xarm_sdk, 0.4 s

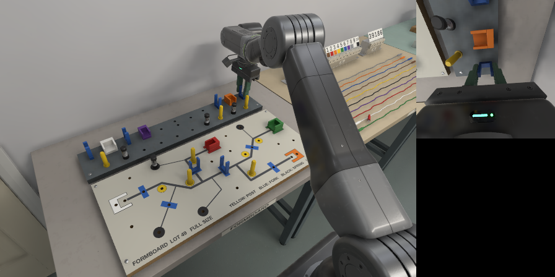R 738 -296 31, 0 0 -100, 100 0 0, 31. Base. Camera 100 306 591, 60 -41 -69, -55 -83 2
arm.set_servo_cartesian([738.1, -295.5, 30.8, 179.9, -0.3, 89.9])
arm.set_gripper_position(240)
base.move(0.0, 0.0, 0.0)

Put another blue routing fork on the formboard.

arm.set_servo_cartesian([733.0, -292.3, 71.5, 180.0, -0.4, 92.4])
arm.set_gripper_position(3)
base.move(0.1, -0.1, 0.0)
